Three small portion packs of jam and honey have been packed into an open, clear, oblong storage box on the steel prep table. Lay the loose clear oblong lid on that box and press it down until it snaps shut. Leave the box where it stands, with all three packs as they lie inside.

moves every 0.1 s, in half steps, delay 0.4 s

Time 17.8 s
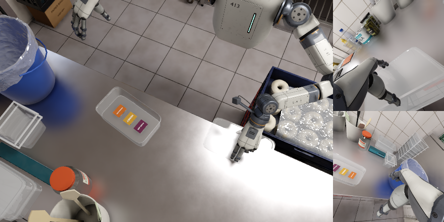C566 R430685413500600499427500431096t515488623i521606624m504606625r487607622l472604602e461684476 L565764327499600497545503589096t515511622i523394624m506392625r490460566l479461560e643710366

Lt502503499
Lt502503499m501506501
Lt503503499
Lt502503499
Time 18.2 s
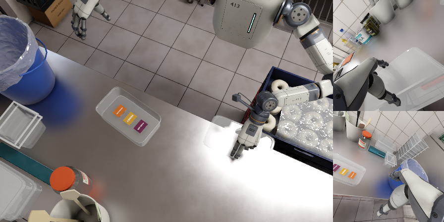C566 R430685413500600499427500431096t515488623i521606624m504606625r487607622l472604602e461684476 L565764328499600497545503589096t515512622i523394624m506393625r490460566l479461560e644710367

Lt500503499
Lt503503499
Lm501506502
Lt503503499m501506502
Lt501503499
Lt498502499
L504512509t502503499
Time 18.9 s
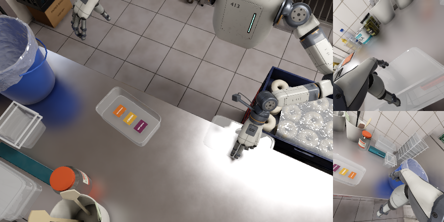C566 R430685413500600499427500431096t515488623i521606624m504606625r487607622l472604602e461684476 L565764328499600497545503589096t515512622i523394624m506393625r490460566l479461560e644710367

L504500509504500499500t501492503i500508501m500509500
L509482512495500504500t501485503i500515501m500513500
L516466513485502510500i501514501
L528464523472502517500t499490500i501511500m500512500
L541474536464500522500t499493500i500511500m500512500
L546484542462500523500t499491500i500511500m500512500
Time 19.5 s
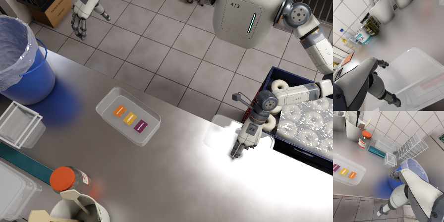C566 R430685412500600499427500431096t515488623i521606624m504606625r487607622l472604602e461684476 L565763329499600497545503589095t516510623i523400625m507399626r490460566l479461560e645710368

L549490543464502522500t500489500i500510500m500512500
L548494542466502522500t500491500i500505500m500505500
L545496540467502521500t500493500i500503500m500505500
L545496540467502521500t501490499i499508499m500507499r500500499l500500499
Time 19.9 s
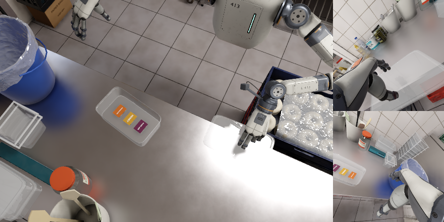C566 R430685412500600499427500431096t515488623i521606624m504606625r487607622l472604602e461684476 L571757333487597478544525586067t515495625i524415626m506413626r490460566l479461560e655706375

L545500539464502522500t500499500i500501500m500502500r499500500l501500500
L543512535460500524500t500500499r499500500
L531534525460500524500t499502500m500498500r500500501
L518554513460502524500
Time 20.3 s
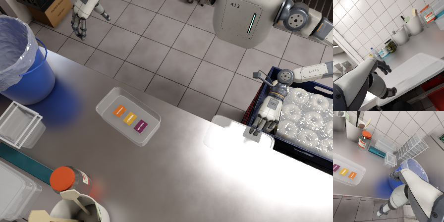C566 R430685412500600499427500431096t515488623i521606624m504606625r487607622l472604602e461684476 L582754343470582451538557573044t515483625i524424626m506423626r490460566l479461560e667697386

L502564499465502520500e465596498
L495558491474500516500
L491538488486500509500
L495522491494500502500
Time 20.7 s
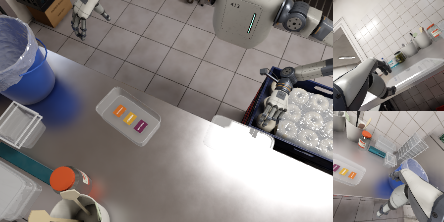C566 R430685413500600499427500431096t515488623i521606624m504606625r487607622l472604602e461684476 L589758349457558431526581552042t515481624i524425626m506425625r490460566l479461560e665708388

L496508495
hold
hold
L496500491t500497500i500503500m500502500
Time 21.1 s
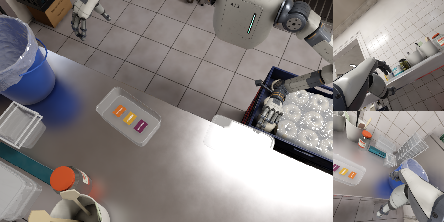C566 R430685412500600499427500431096t515488623i521606624m504606625r487607622l472604602e461684476 L588767347451541423518591538042t515481624i524425626m506425625r490460567l479461560e660719388

L488500481t500494500i500506500m500505500
L480500471i500506500
L476500464500498500500t500495500i500505500m500505500
L479500467t500497499i500503499m500501499r500500499
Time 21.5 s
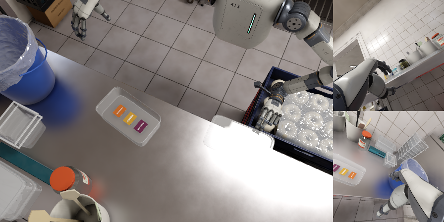C566 R430685412500600499427500431096t515488623i521606624m504606625r487607622l472604602e461684476 L588768346451541423518591537042t515481624i524425626m506425625r490460567l479461560e659721388

L485498478t501488497i499507498m500506498r500500497l500500498
L494500490t500496499i500503499m500502499r500500499l500500499
Lt501491498i499505499m500505499r500499498l500500498
Lt500506501i500496501m500497501r500500501l500500501
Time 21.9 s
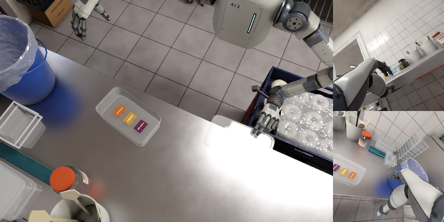C566 R430685412500600499427500431096t515488623i521606624m504606625r487607622l472604602e461684476 L584768340452541422518591537030t515475624i524431626m506430625r490460567l479461560e657722386

L500500500t500498500i500500501m500501500
Lt499502502i501501501m500502502
Lm500503501r500500501
Lt500499501i500504500m500503501
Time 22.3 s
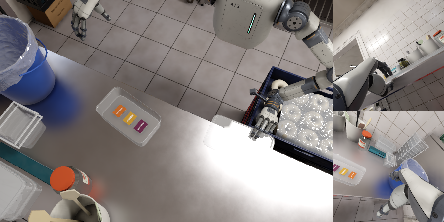C566 R430685412500600499427500431096t515488623i521606624m504606625r487607622l472604602e461684476 L582768337452541422517591537017t515468623i523437624m506434624r490460565l479461558e656723386

Lt500496500i500505500m500505500
Lt500496500i500505500m500505500
Lt500496500i500499500m500501500
Lt501491497i499506498m500505497r500500499
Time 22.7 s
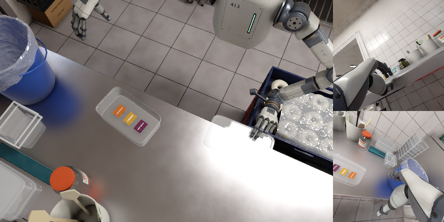C566 R430685412500600499427500431096t515488623i521606624m504606625r487607622l472604602e461684476 L582768337452541422517591537017t515469624i524438625m506436625r490460566l479461559e656723386

Lt503477491i497513495m499512494r500500497l500500498
Lt504467482i496521491m499519490l501500497
Li496521491m499520490r500500497
Lt503476487i497522490m498521489r500500497l501499497
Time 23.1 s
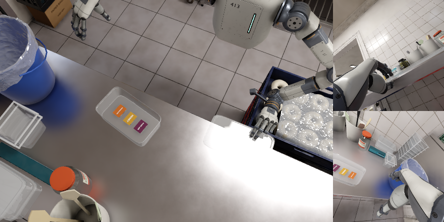C566 R430685413500600499427500431096t515488623i521606624m504606625r487607622l472604602e461684476 L582768337452540422517591537012t515466624i524440626m506439626r490460566l479461559e656723386

Lt503477488r500500497
Lr500500497l500500498
Lr500500497l500500498
hold
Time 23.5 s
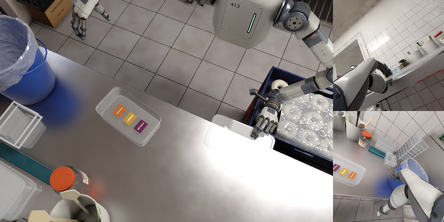C566 R430685413500600499427500431096t515488623i521606624m504606625r487607622l472604602e461684476 L582767337451539422516592535001t516456620i522441625m510439625r490460563l479461557e655723385

L502502499r500499498l500499498
L501492497
L500478494
L499464492r499499499l500499499
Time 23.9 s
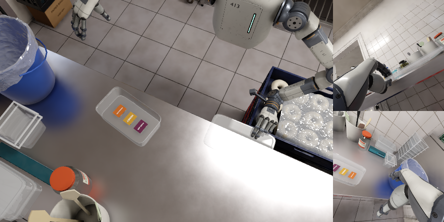C566 R430685413500600499427500431096t515488623i521606624m504606625r487607622l472604602e461684476 L581767337451537421516593534001t513456620i520441625m504439625r490460559l479460554e655723385

L497450486
L493440481
L491436482t505475487i499520491m501516491r500499499
L492438484
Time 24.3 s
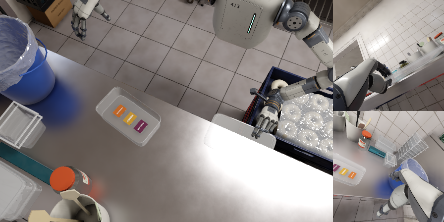C566 R430685413500600499427500431096t515488623i521606624m504606625r487607622l472604602e461684476 L581764337451538422517592535000t514456621i520442625m504442624r491459558l479459552e657721385

L495452491
L497468497t502475488i494515493m497517490r500499499
L500484500
Lt503474487i493513494m497518489
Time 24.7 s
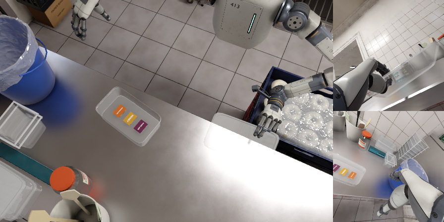C566 R430685412500600499427500431096t515488623i521606624m504606625r487607622l472604602e461684476 L580752333452541422518591537000t515456621i522444625m505445624r490458557l478459551e660713384

hold
Li493514493
L497498499t505475487i494516492
L490488502
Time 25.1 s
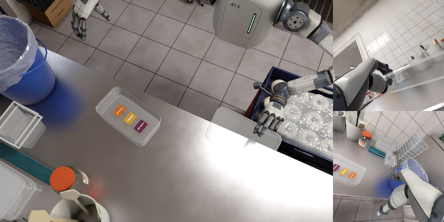C566 R430685412500600499427500431096t515488623i521606624m504606625r487607622l472604602e461684476 L579744332452541422518591537000t515457621i528447624m507443625r490457556l478458551e662709384

L480476503
L462460506501502502500
L445446508
L438438511503502501500
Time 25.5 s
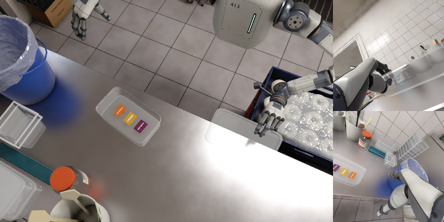C566 R430685412500600499427500431096t515488623i521606624m504606625r487607622l472604602e461684476 L579744332452541422518591537000t514457621i526446624m504444625r490457556l478459551e662709384

L434438512t507474487i491515492m501518488e471518475
L425446512501502502500e457532467
L415456513503504501500i491516491e438546466
L408470516503504503500e423554465
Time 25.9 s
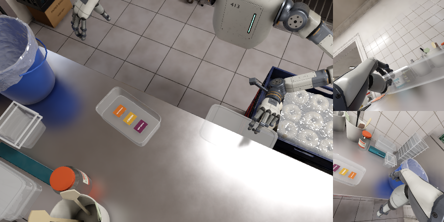C566 R430685412500600499427500431096t515488623i521606624m504606625r487607622l472604602e461684476 L571735333451541423517591537000t514457622i529448624m504444625r490457556l478459551e660710382

L405480515
L401484515503502501500
L399484517503504503500
L401484516503504503500e393528483
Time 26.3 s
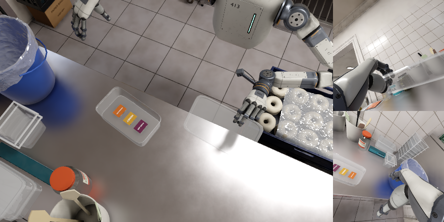C566 R430685412500600499427500431096t515488623i521606624m504606625r487607622l472604602e461684476 L554724336450542425517590539000t515457622i527447624m507444625r490457556l478459551e651718376

L401484516e392518488
L401488516503502501500e396512497
L403492516e401506504
L407492514503502501500e407502510
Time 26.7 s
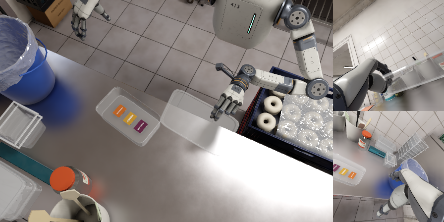C566 R430685412500600499427500431096t515488623i521606624m504606625r487607622l472604602e461684476 L532720339447543427516590541000t514457622i524446624m507444624r490457556l478459551e629729370

L409494514503502503500e411496515
L409496514t508475487i496518491e415492518
L407496514501502502500e414488522
L405496515503504501500e418480525
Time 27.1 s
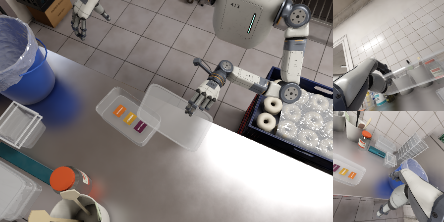C566 R430685412500600499427500431096t515488623i521606624m504606625r487607622l472604602e461684476 L510717343446544428516589542000t514457622i524446624m507444624r490457556l478459551e605732369

L408496516e419458518
L411496515503502501500e421438511
L419496512e428434513
L441498508501502502500e446448514
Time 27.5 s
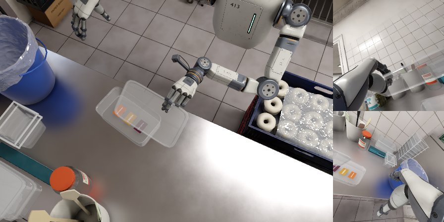C566 R430685412500600499427500431096t515488623i521606624m504606625r487607622l472604602e461684476 L489716346445544429515589543000t514457622i521446624m506445624r490457556l478459551e585730373

L461498504501502502500e466464511
L481500501e483482506
hold
hold
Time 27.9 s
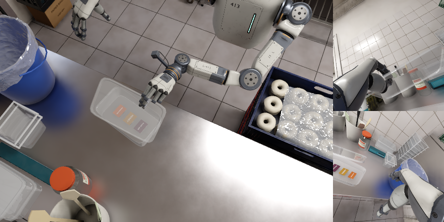C566 R430685412500600499427500431096t515488623i521606624m504606625r487607622l472604602e461684476 L469715349444545431516588545000t515457622i520445624m506445623r490457556l478459551e567718377

hold
hold
R500502500 L501502497
R500510500e501510502 L501510497t506475487i499519490e500510500
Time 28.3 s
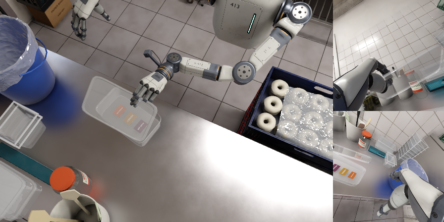C566 R430685412500600499427500431096t515488623i521606624m504606625r487607622l472604602e461684476 L464714350443545431515588545000t515457622i520445624m506445623r490457556l478459551e562714379

R500526500e501526502 L500526500e500526500
R500540500e501538502 L500540500e498538501
R500548500e502542506 L500548500e499542503
R500546500e500540506 L500546500e499540503
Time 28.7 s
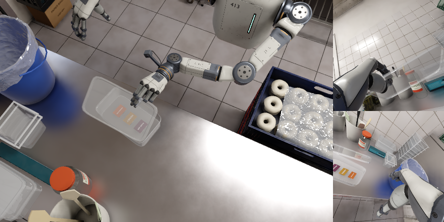C566 R430686412500600499427500431096t515488623i521606624m504606625r487607622l472604602e461684476 L464715350443545431515588545000t515457622i520445624m506445623r490457556l478459551e563714379

R500538500e501536502 L500538500e498536501
R500524500e499532492 L500524500e499532496
R500508500e498518490
hold
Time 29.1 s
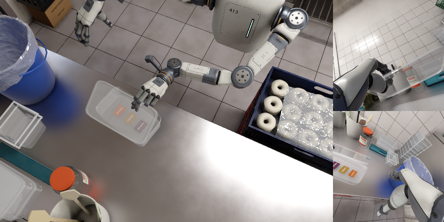C566 R430695412500600500427500431096t515488623i521606624m504606625r487607622l472604602e461691477 L464724350443545431515588545000t516458622i524446624m507445624r490457556l478459551e563721379

hold
L500502500
hold
L498502501500502500500
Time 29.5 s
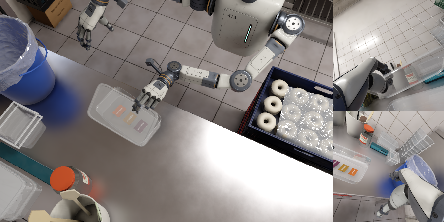C566 R430699412500600499427500431096t515488623i521606624m504606625r487607622l472604602e461698476 L464728350443545431515588545000t516458622i524446624m507445624r490457556l478459551e563728378

L499506503499506498500t504475488m498516490
L500512504496510495500
L498520507493516492500
L500524511493516492500
L506526515496512495500
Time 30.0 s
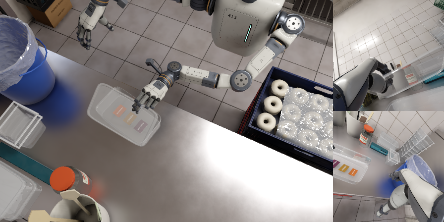C566 R430699412500600499427500431096t515488623i521606624m504606625r487607622l472604602e461698476 L464729350441545432517588544000t516458622i524446624m507445624r490457556l478459551e563728378

L511524517499508496500
L513524518
L513524518499502498500
L513526518
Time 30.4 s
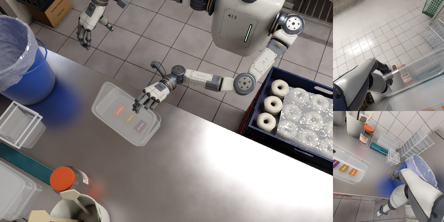C566 R430699412500600499427500431096t515488623i521606624m504606625r487607622l472604602e461698476 L464733352437545436525589538000t515458622i524446624m508445624r490457556l478459551e566729375

L512526515497500497500t505474486i496517491
L508522510
L505514507499502498500t503483493i498511495m498509495e504500499
Lt500497499i501502499m500502499e501496497
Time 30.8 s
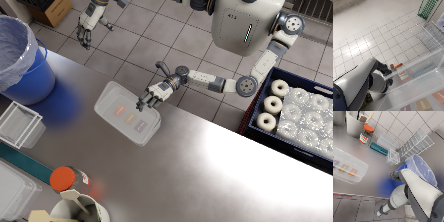C566 R430699412500600499427500431096t515488623i521606624m504606625r487607622l472604602e461698476 L467739357436545438527589537000t515459622i524447624m508446623r490457556l478459551e570733375

Lt500502500i501499500m500498500
Lt500503500i501497500m501497500
Lt500508500i501492500m500492500r500501501l500501501
Lt500513501i501487501m500489501r500501502l500501504
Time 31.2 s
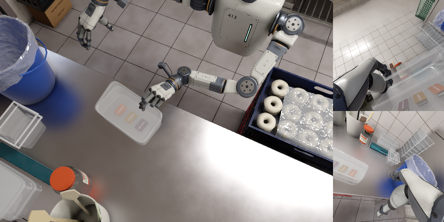C566 R430699412500600499427500431096t515488623i521606624m504606625r487607622l472604602e461697476 L468742358436545437528589535000t515459623i523446624m507445623r490457556l478459551e571734375

Lt500511501i500491501m499491501r500502506l500501503
Lt500506501m499495501r500501504l501501506
Ll501501504
Lr500500502l501501504
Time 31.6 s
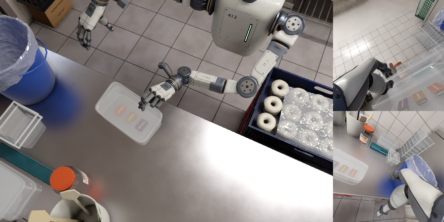C566 R430699412500600499427500431096t515488623i521606624m504606625r487607622l472604602e461697477 L468742358436546438529589536016t515468623i524437624m508437624r490458557l478459552e571734375

Ll500500502
Li500499500r500500502
Lr500500502l500500501
Lr500500502
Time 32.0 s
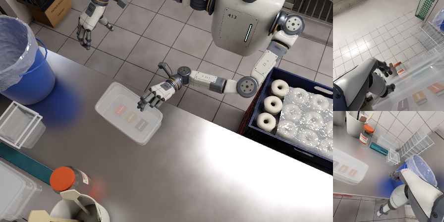C566 R430699412500600499427500431096t515488623i521606624m504606625r487607622l472604602e461697477 L468742358436546438529589536027t515474624i524433625m507432625r490459562l479461558e571734375

Lr500500502
L501500502
L504500505501500497500
L508500510502500495500
L512500515506502493500
L516498520509502490500
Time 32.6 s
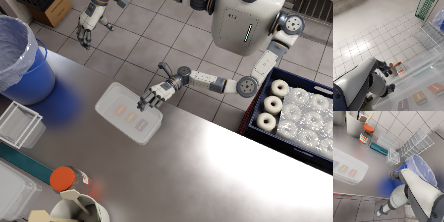C566 R430699412500600499427500431096t515488623i521606624m504606625r487607622l472604602e461697477 L468742358436546438529589536027t515474624i524432625m507432625r490459565l478461560e571734375

L519498521508502488500
L518500525508504488500
L520500524509504486500e508492488
L521500526511504485500
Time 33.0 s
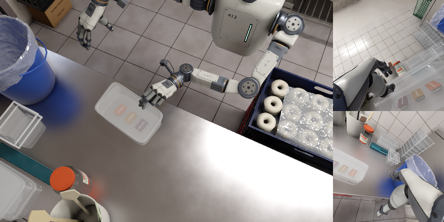C566 R430699412500600499427500431096t515488623i521606624m504606625r487607622l472604602e461697477 L470742361438550440533586538027t515474624i524432625m507432625r490459565l478461560e572734374

L522498530513504482500
L522496528514506480500
L517490521516506479500e499480487
L512488515514504482500e494466485
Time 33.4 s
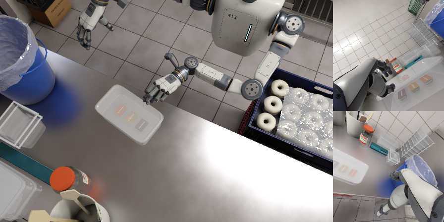C566 R430699412500600499427500431096t515488623i521606624m504606625r487607622l472604602e461697477 L475742367442560445542580543027t515474624i524432625m507432625r490459565l478461560e574733372

L505488509511504485500e493464488
L502490506507502491500e495474491
hold
L500498500502500499500
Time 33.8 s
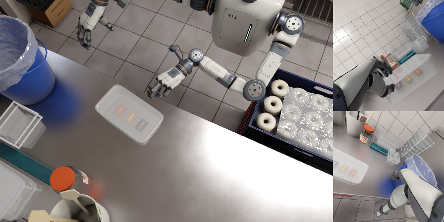C566 R430699412500600499427500431096t515488623i521606624m504606625r487607622l472604602e461698476 L480741373451575456556566550027t515474624i524432625m507432625r490459565l478461560e575729369

hold
hold
R506508487t500509501i500491501m500491500r500491500l500493504 L509492496499500498500t500511500i500490500m499489500
R512518470t500512501i500488501m500488500r500488500l500491505 L522482491501498497500t500522500i500478500m499478500
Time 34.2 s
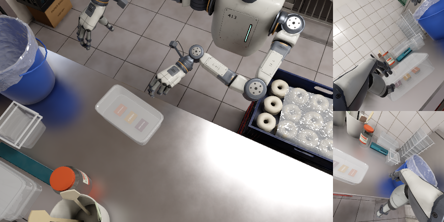C566 R430699412500600499427500431096t515488623i521606624m504606625r487607622l472604602e461698476 L480740374453578459559562552027t515474624i524432625m507432625r490459565l478461560e574726368

R522528446t500514501i500487500m500488500r500488500l501491504 L539468485505496496500t500532500i499469500m500470501
R530538428t500512500i500489500m500488500r500488500l501490504 L553460477507494495500t500527499i499473499m500472500
R534546416t500512500i500488500m500488500r500488500l500492502 L565460469506492493500t500517498e541478472
R535548412t500512500i500487500m500488500r500488500l500485501 L569466463508492493500e549478471
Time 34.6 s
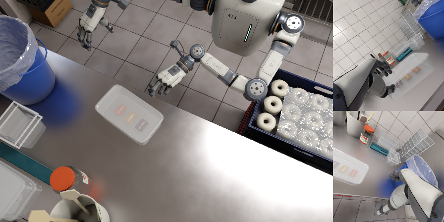C566 R431701409500600499427500431087t515496624i521597626m504598625r488599622l472599605e460698475 L483738373454579459560561552048t515484624i524421625m506421625r490459565l478461560e576725366

R537548411499500503500t500511500i500489500m500488500r500489500l500488500 L572472459508492493500e556482472
R537548411t500509500i500496500m500498500r500494500l500495500 L573474457506492493500e561486475
R538548410t500501500i500497500m500496500r500496500l500498500 L573474455506492493500e564486478
R537550413t500502500i500497500l500499500 L572476453506492493500e568486481
